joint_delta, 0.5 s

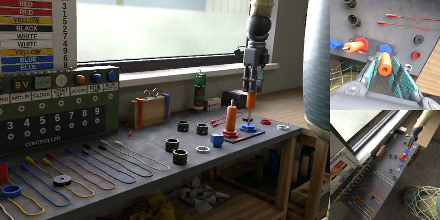R joints 137 22 -28 120 19 -13 -41, 511 -543 178, 0 0 -100, -21 -98 0, 29. Torso joints 844. Base. Camera 5 784 423, 54 -80 -24, -82 -57 5

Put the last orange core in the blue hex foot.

R429548543473495556499471 B500500500
